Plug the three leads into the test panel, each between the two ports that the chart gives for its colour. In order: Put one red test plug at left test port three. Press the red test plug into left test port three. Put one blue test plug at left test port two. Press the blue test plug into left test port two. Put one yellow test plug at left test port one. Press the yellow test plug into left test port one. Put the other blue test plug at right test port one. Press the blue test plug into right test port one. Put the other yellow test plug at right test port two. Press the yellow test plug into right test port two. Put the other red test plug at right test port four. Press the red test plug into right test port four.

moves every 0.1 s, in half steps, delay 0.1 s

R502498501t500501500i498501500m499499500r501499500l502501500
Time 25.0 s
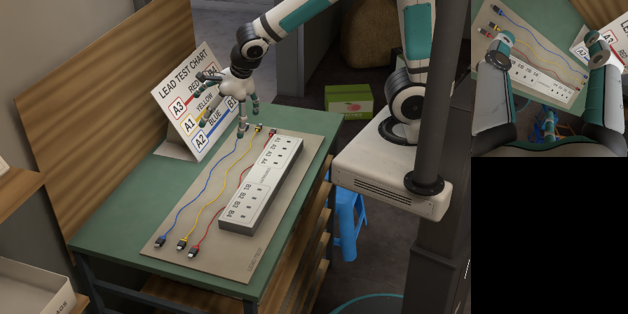C536 R478692574466590527566502575158t500410647i585472647m553573647r447573647l415472647e589586549

Rt500504500i494502501m497495501r503495501l506502501
Rt500526507i483506505m489485505r511485505l517506505
Rt500528507i482506505m489485505r511485505l518506505
Rt500524505i482506504m489485504r511485504l518506504
Rt500512500i482506502m489485502r511485502l518506502
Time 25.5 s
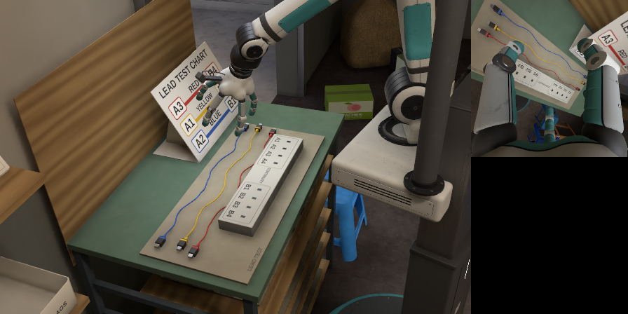C536 R478692574466590527566502575125t500435653i569478651m543559651r457559651l431478651e588586549

Rt500507499i484505501m490486501r511485501l516505501
Rt500506499i487504500m492489500r511485500l513504500
Rt500508498i490503499m494492499r511485499l510503499
Rt500510497i493502499m495494499r511485498l507502499
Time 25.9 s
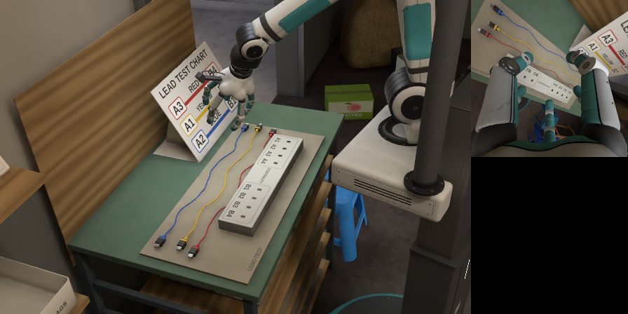C536 R478692574466590527566502575090t500446653i551484652m532544652r470541652l449484652e588586549

Rt500511496i494502498m496495498r511485497l506502498
Rt500510496i495502498m497495498r510486496l505502498
Ri495502498m497496498r510486495l505502498
Rt500503498i495501497m497496497r510486493l505501497
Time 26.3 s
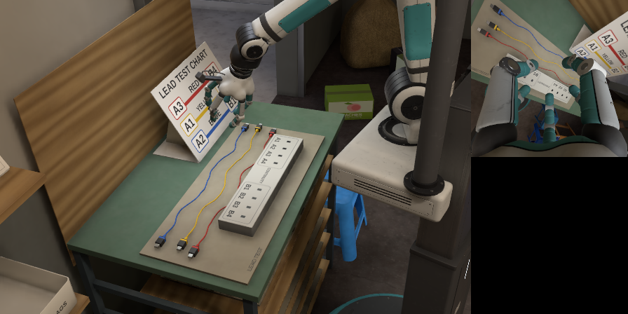C536 R478692574466590527566502575061t500459648i543486650m527537650r483524649l457486650e588586549

Ri495501497m497496497r510487492l505501497
R504498500i496501498m497496498r509487492l504501498
R506498501i498501499r509488491l502501499
Rr508489490
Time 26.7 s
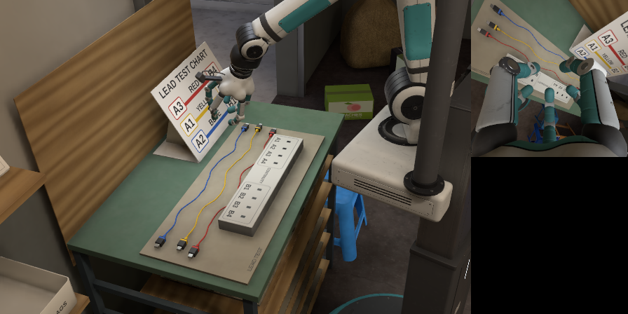C536 R478692574466590527566502575043t500461646i538488647m523532647r494508640l462488647e589586549

Rr508489489
Rr507490488
Rr507491488
Rr506491487 B500499502
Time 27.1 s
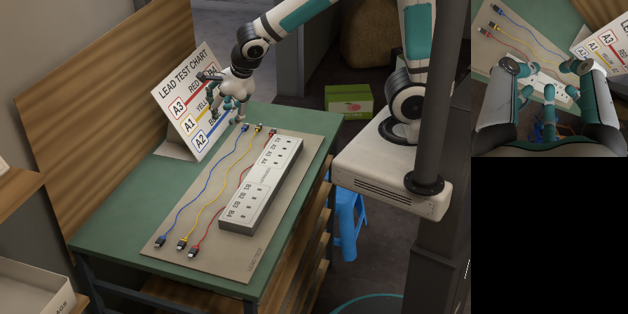C536 R479692574466590527566502575040t500461646i537488647m523531647r504495627l463488647e589586549

Rr506492487 B500496512
Rr505493486 B499490529
R505496503r505494486 B498483545
Rr503496489 B498479556
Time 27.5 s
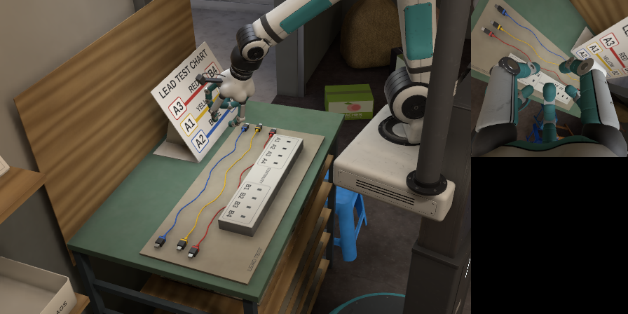C536 R478692568465590525561502579048t500461646i537488647m523531647r511485611l463488647e591586550

Rr502498491 B499478558
Rr500499493 B499481552
Rr500500494 B499486539
Rr499500494 B500493521
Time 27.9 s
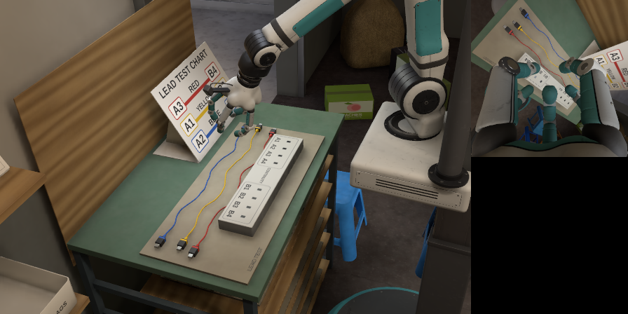C536 R482692555461590519548502588050t500461646i537488647m523531647r513482599l463488647e595586554

Rr500501495
hold
hold
Rr500500499
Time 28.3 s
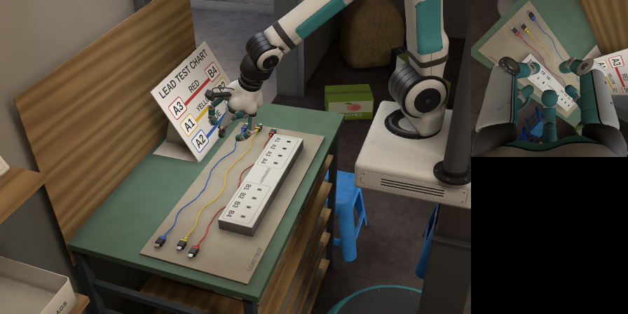C536 R481692552461590518546502589050t500461646i537488647m523531647r513483594l463488647e595586554

hold
hold
hold
Rt500504501i496501500m498497500l504501500
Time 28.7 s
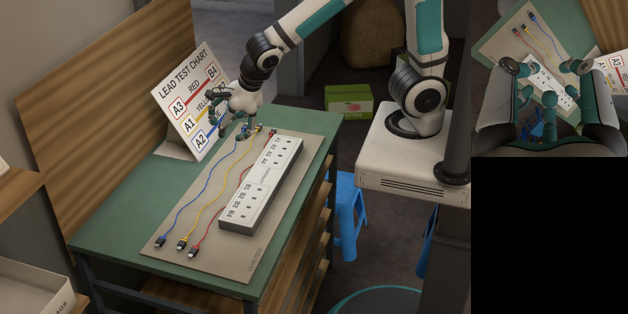C536 R481692552461590518546502589050t500461646i537488647m523531647r513483593l463488647e595586554

Rt500509504i493502502m495493501l508503501
Rt500510504i493502502m495493501l508503501
Rt500513501i493502501m494492499l509503500
Rt500517497i493502501m495493499l508503499
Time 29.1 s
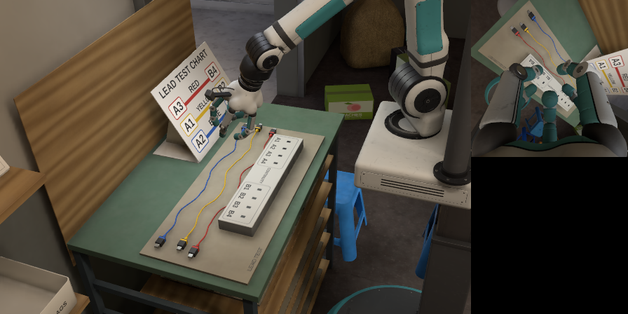C536 R481692552461590518546502589037t500472650i530490649m518524648r513483593l471491648e595586554

Ri493503501l506502499
Ri492503500
Ri489504498
Ri489503497
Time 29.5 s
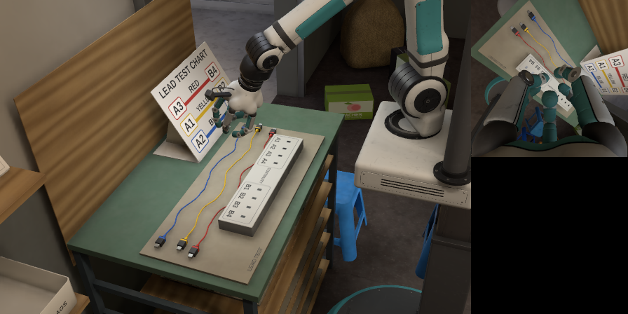C536 R481692552461590518546502589024t500485647i521493649m514520647r513483593l477493647e595586554

hold
hold
R503502507507490497500
R507506516514476492500
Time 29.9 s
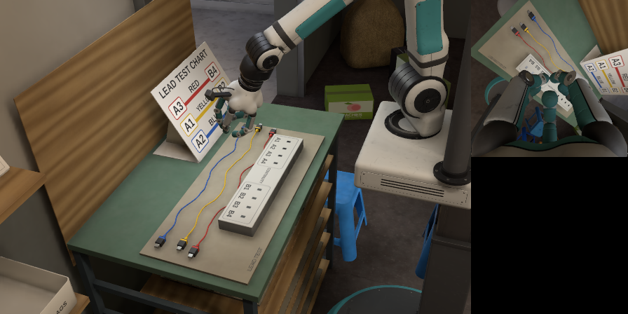C536 R482692553461590519543500590024t500486647i514495647m514519647r513483593l477493647e594586554

R511516532523462486500
R515524549530450481500
R518532560533446476500
R521534566534446471500
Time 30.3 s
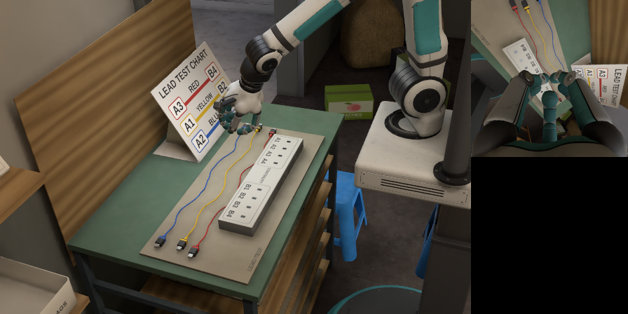C536 R484697562466591525509477597024t500486647i514495647m514519647r513483593l477493647e592586554

R521536569532448470500
R521534569530448469500
R521534569527446467500
R520534571526446464500
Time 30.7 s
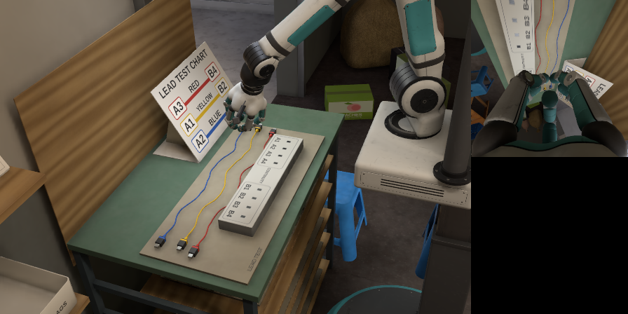C536 R488705577476591533464460584024t500486647i514495647m514519647r513483593l477493647e586587555

R520536571525448463500
R520534571522448464500
R520534571518448462500
R523534570517448461500
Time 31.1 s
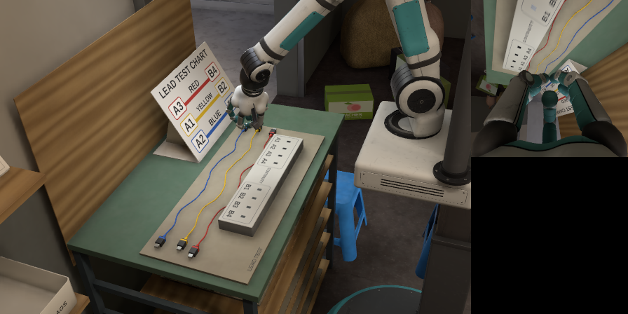C536 R493713592487590541425464555024t500486647i514495647m514519647r513483593l477493647e578589558

R523534570515448460500
R522532572515448460500
R519532572513448459500
R520532571509450459500
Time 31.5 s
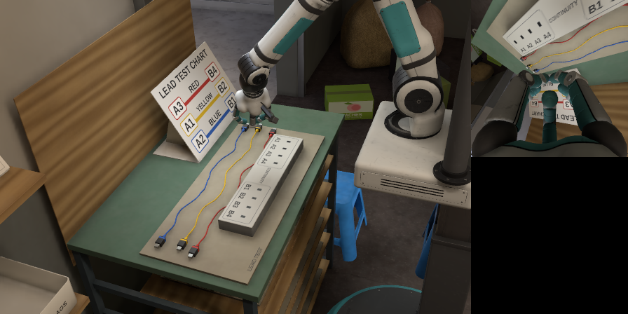C536 R497721608497588546402487518024t500486647i514495647m514519647r513483593l477493647e569593563

R522532572507450458500
R521532574504450458500
R521532574503450457500
R519532572503448457500
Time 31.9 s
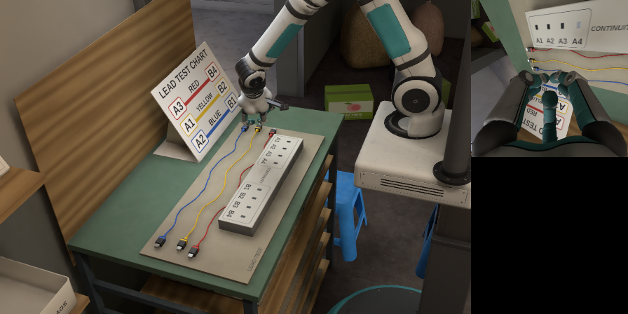C536 R501728624507586550404519481024t500486647i514495647m514519647r513483593l477493647e561598570

R520532571500448458500
R520532571500450458500
R519532572497450458500
R519532572495450457500
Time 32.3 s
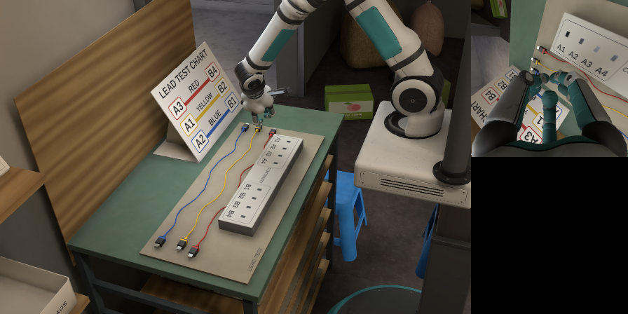C536 R505736640515584553429546447024t500486647i514495647m514519647r513483593l477493647e554604579

R519532572495450457500
R517534571495450457500
R515540568494450456500
R514546562492450455500
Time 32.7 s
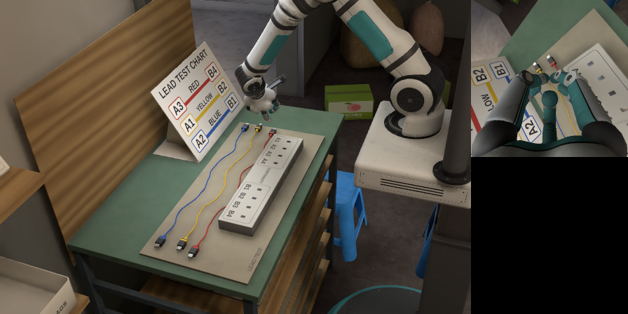C536 R509744655522580556471560425024t500486647i514495647m514519647r513483593l477493647e548612588

R513554555490448454500
R512560549488446455500
R507564535486446454500
R504564521486450457500
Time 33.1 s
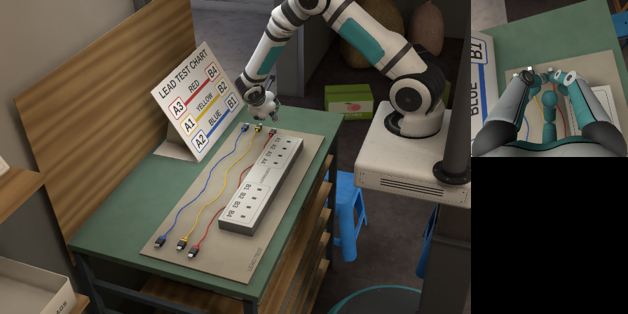C536 R511757666527577558523553418024t500486647i514495647m514519647r513483593l477493647e542624597

R501552510490464470500
R501536503493480484500
R503518499497490493500
R501506498
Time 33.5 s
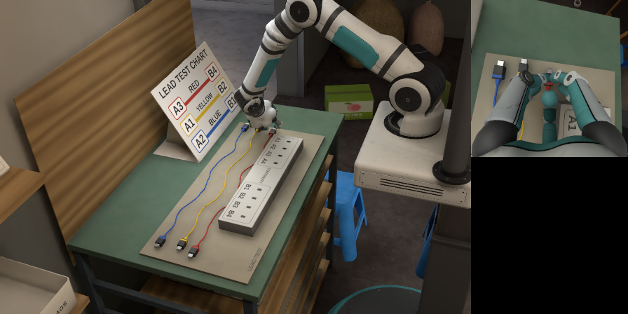C536 R511765667528576558545543422024t500486647i514495647m514519647r513483593l477493647e539632599

R501502498502500501500
hold
hold
hold
hold
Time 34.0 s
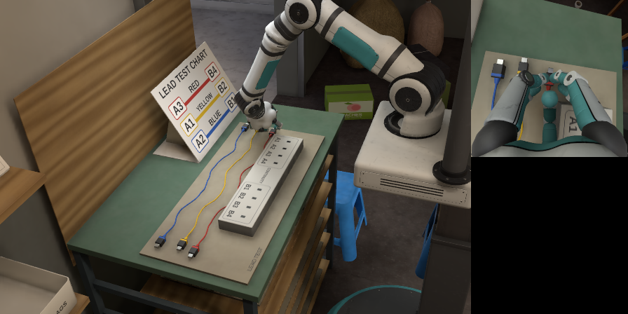C536 R510766667528576559545544422024t500486647i514495647m514519647r513483593l477493647e538632599

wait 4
R504504500
R505510503
R506520509
R509526512
R509528512
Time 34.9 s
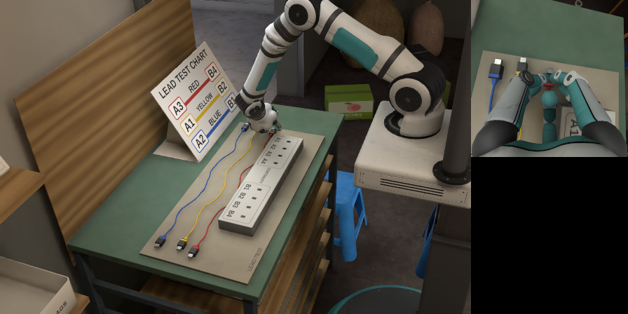C536 R511769668528576559545544422024t500486647i514495647m514519647r513483593l477493647e538635601

R508522510500500500500
R507514504
R504508500
hold
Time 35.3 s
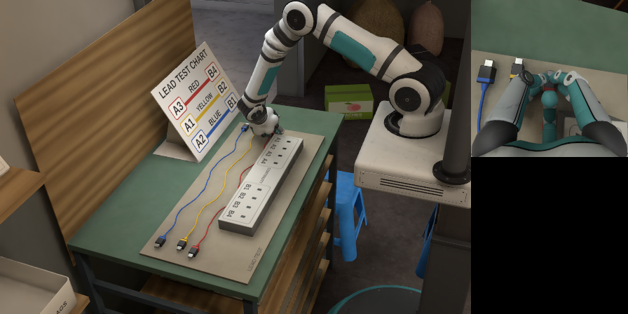C536 R512774670528576559545543422024t500486647i514495647m514519647r513483593l477493647e537638603

hold
Rt500501499l499500500
Rl498500500
Rt500501499m496494500l499500500
Rl507503500
Rm496494500
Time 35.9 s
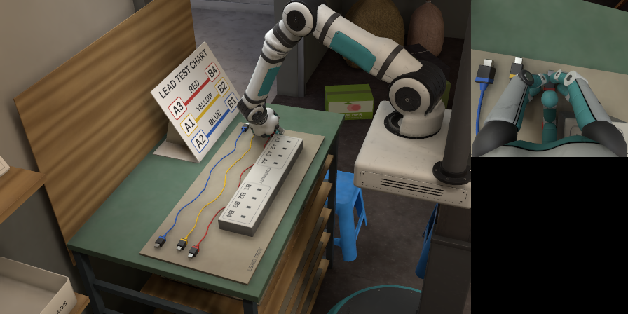C536 R512774670528576559545544422021t500486646i514495647m512516647r513483593l478493647e537638603

Rm495494500l507503500
Rt500501500m495494500l507502500
Rl507502500
Rm494493498l507502500
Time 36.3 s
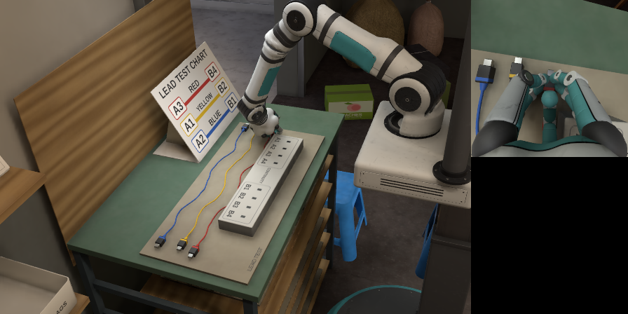C536 R512774670528576559545544422018t500486646i514495647m510513650r513483593l483494649e537638603

Rm493492497l507503499
Rt500501500l509504497
hold
R502500501
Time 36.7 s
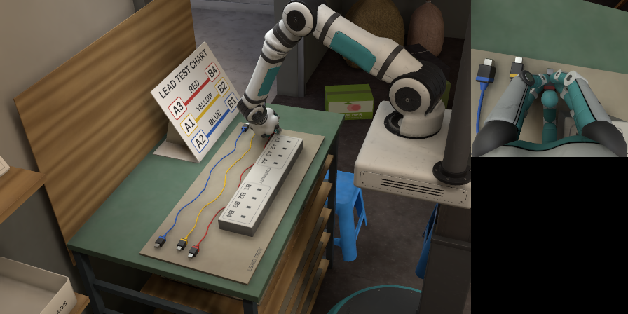C536 R512774670528576559545544422018t500487646i514495647m511512651r513483593l485494650e537638603

hold
hold
R504490500499498506500
R505476499495496516500
R506452490491492527500
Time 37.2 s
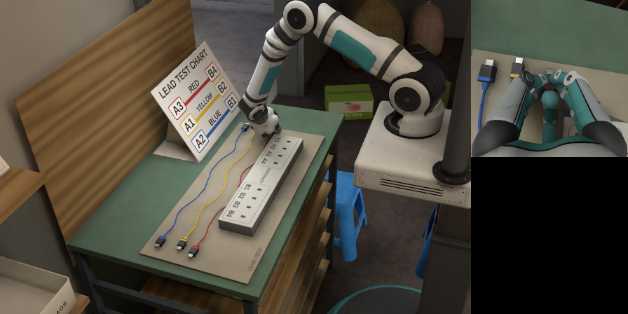C536 R512772670523578558544545422017t500487646i514495647m511512651r513483593l485494650e539634603

R505436480487490537500
R502436466482490541500
R495446455479488539500
R489464449475488537500
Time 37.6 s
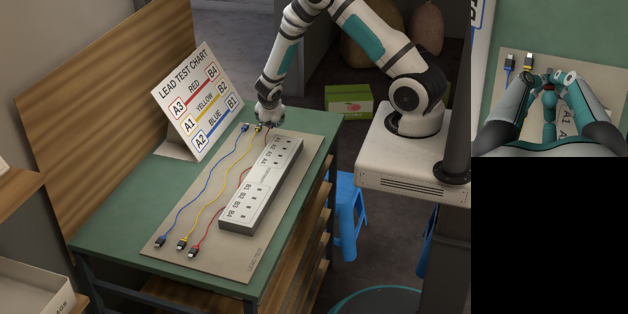C536 R511759663496587549538547420017t500487646i514495647m511511651r513483593l485493650e552616599

R488478446472488535500
R487488445470490531500
R486492447466490529500
R483494450466490526500
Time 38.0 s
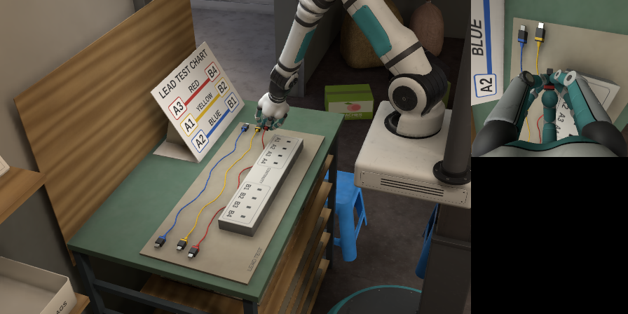C536 R507756650472592528534537414017t500487646i514495647m511511651r513483593l485493650e560609598

R486494454467492520500
R486496454465490516500
R481496454462488517500
R482496452458488515500
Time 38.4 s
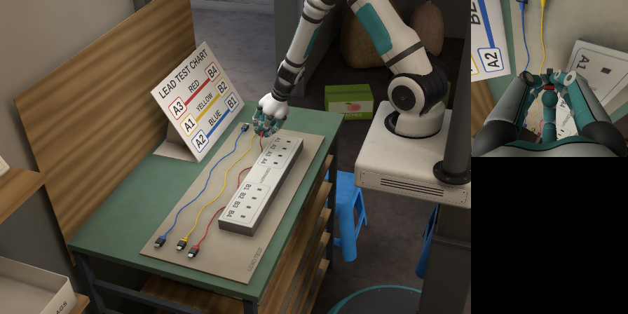C536 R503755639459591501537518409017t500487646i514495647m511511651r513483593l485493650e563609600

R485494451456488511500
R500494453455488505500
R521494461455490501500
R540496473453492497500
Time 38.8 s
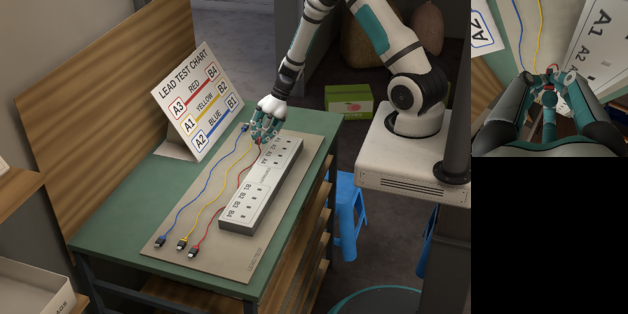C536 R503754628456584469544490411017t500487646i514495647m511511651r513483593l485493650e563613606

R555496487453496493500
R562502498453496488500
R560510501456496487500
R543520503465496488500
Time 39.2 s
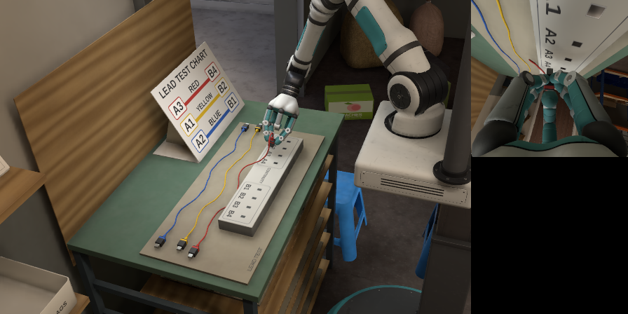C536 R516754626463572441544458421017t500487646i514495647m511511651r513483593l485493650e566622617

R523524500477496491500
R510520499489496495500
R503512499
hold
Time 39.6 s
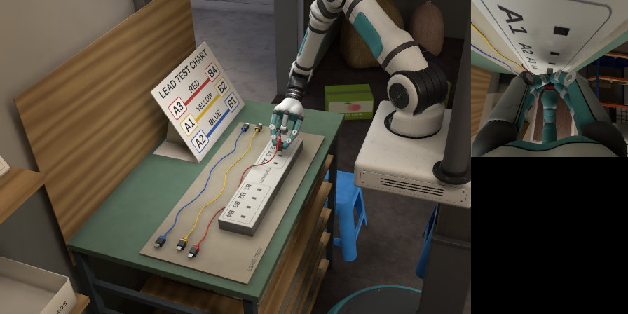C536 R519758626468567433544447427017t500487646i514495647m511511651r513483593l485493650e565629622

hold
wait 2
Rt500499500m493495496l509504495
Rm491493494l514507492
hold
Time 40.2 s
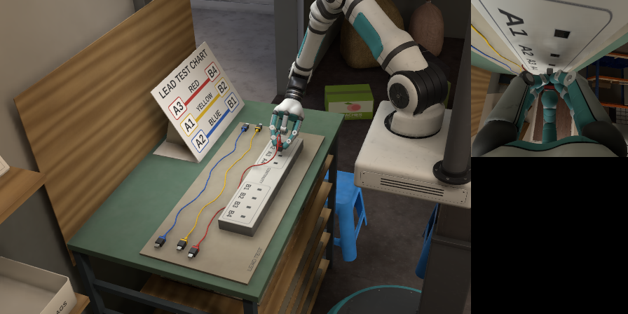C536 R519758626468567433544448427018t500487646i514495647m511511651r513483593l485494650e565629622

Rt500499500
hold
hold
Rl512506494
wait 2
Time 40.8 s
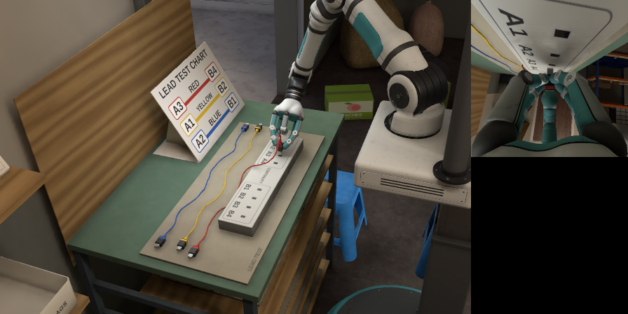C536 R519758626468567433544448427018t500486646i514495647m512512650r513483593l486494650e565629622

R499502497496496491500
R498504496494494482500
R497506498496496488500
R498504499
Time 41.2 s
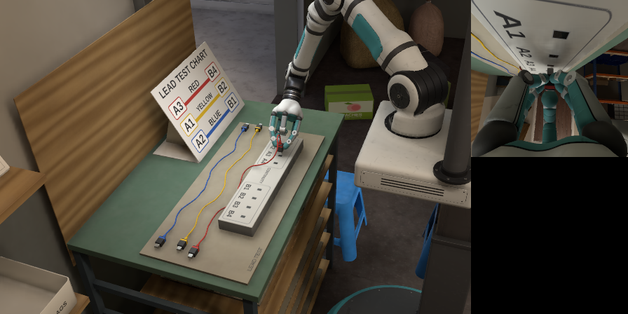C536 R518759626475567430541442429018t500486646i514495647m512512650r513483593l486494650e563632622

R501506498
R501506498
hold
R500500500
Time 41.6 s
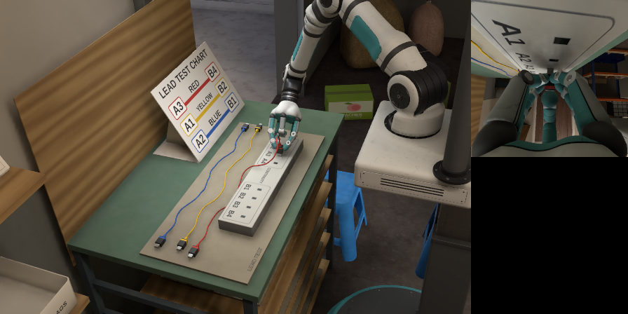C536 R518761626475567430541442430018t500486646i514495647m512512650r513483593l486494650e562633622

R501500498
R504500498
R504502498
R501504498
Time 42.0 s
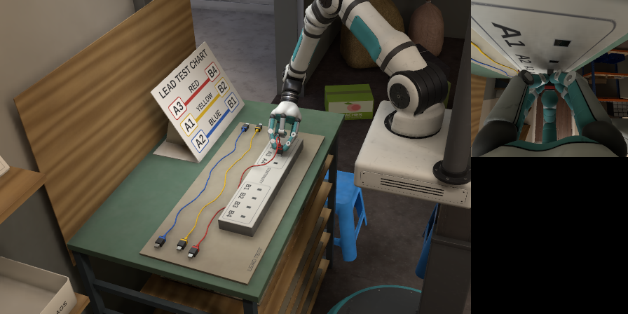C536 R518761626475567430541442430019t500486646i514495647m512512650r513483593l486494650e562633623

R501506498
R501508498
R501508498
R501508498
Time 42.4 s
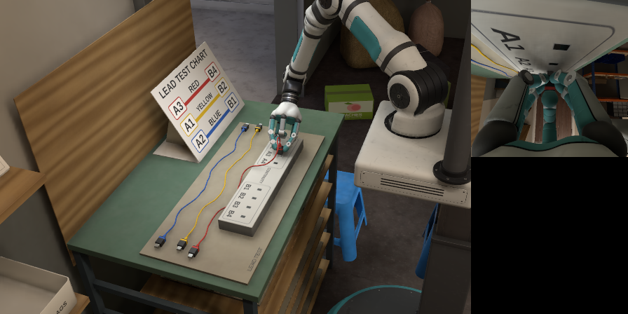C536 R518762626475567430541442430019t500486646i514495647m511513650r513483593l485495650e562634623

hold
hold
R500502496
hold
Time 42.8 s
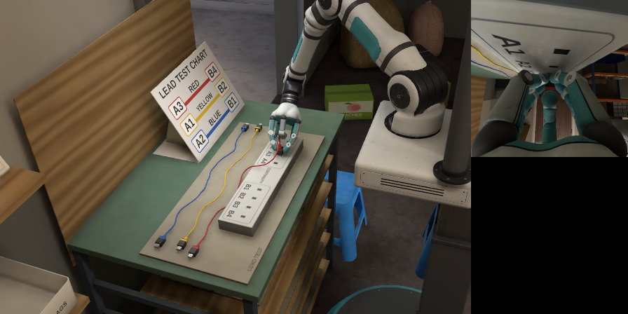C536 R518763626475567430541442430019t500486646i514495647m511513651r513483593l485496650e562635623

Rm502503500l495498500
Rm504506500l493498500
Rm504506500l493498500
Rm503505500l493498500
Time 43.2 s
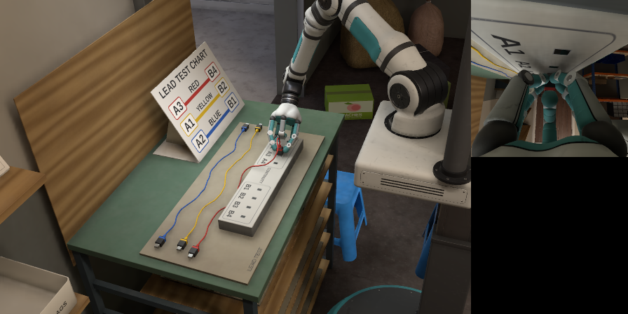C536 R518763626475567430541442430022t500486646i514495647m513516650r513483593l481494649e562635623

Rm500502499l497499499
Rm499499499l500500499
hold
hold
Rl501500500
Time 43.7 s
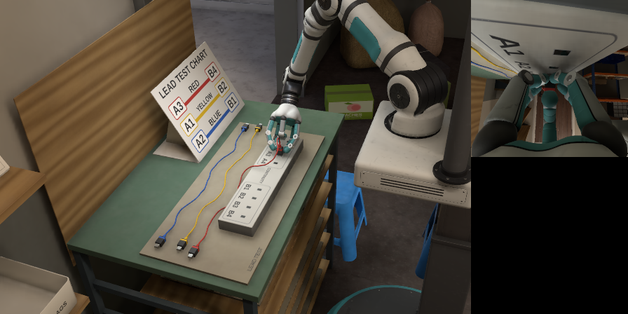C536 R518763626475567430541442430023t500486646i514495647m514518649r513483593l478493649e562635623

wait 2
R504492500501502498500m500500499
R506484501501504498500m500501498l499499499
R505476499502506497500
R502468497502508497500m501502499l498499499
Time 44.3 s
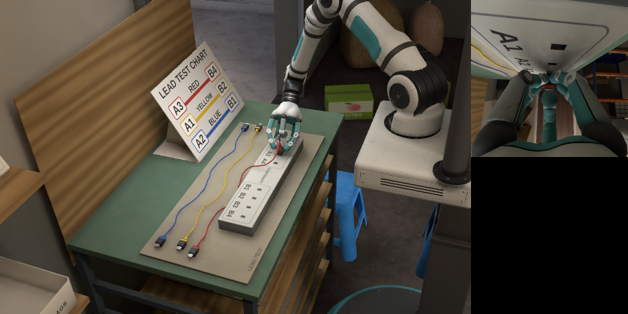C536 R519760626474568431538442428023t500486646i514495647m513518648r513483593l478493648e563632622

R500466493502510497500l499500499
R497470489500510496500m501501499l499500499
R495480485500506496500
R495494485501502498500
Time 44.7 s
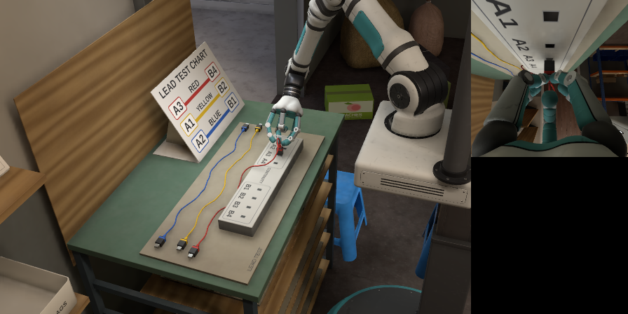C536 R518755624472569434532442425024t500486646i514495647m514519647r513483593l477493647e564625618

R498502492
R501508498
R503510499i500501499
R501512498t500499501
